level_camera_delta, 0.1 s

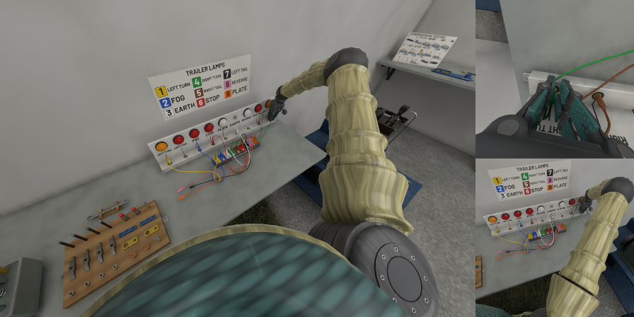R 244 679 991, -14 95 29, -91 0 -42, 11. Base. Head -26 49. Camera 746, 0 76 66, 100 0 0

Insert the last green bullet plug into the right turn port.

R500510499500500500495 E501500
